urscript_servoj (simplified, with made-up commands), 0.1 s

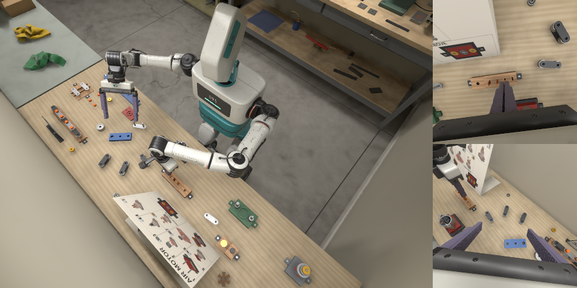R joints 72 63 -32 112 -88 97 10, 480 -272 222, 47 34 -82, 58 -81 0, 128. L joints 100 13 -88 76 -82 96 61, 501 34 92, 0 0 -100, -5 -100 0, 2. Torso joints 287. Base. Camera 700 456 1151, -38 -29 -88, -65 76 3
right: servoj([1.2614, 1.0981, -0.5604, 1.9583, -1.5379, 1.6972, 0.1748])
right: rq_move(0)
left: servoj([1.7396, 0.2315, -1.5301, 1.3339, -1.4283, 1.6836, 1.0672])
left: rq_move(252)
set_torso([0.287])
set_base([0.000, 0.000, 0.0000])

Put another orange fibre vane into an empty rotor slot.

right: servoj([1.2609, 1.0993, -0.5596, 1.9589, -1.5370, 1.6968, 0.1747])
left: servoj([1.7971, 0.2212, -1.4924, 1.3596, -1.3779, 1.7390, 1.1172])
left: rq_move(254)
set_base([0.000, 0.000, 0.0002])
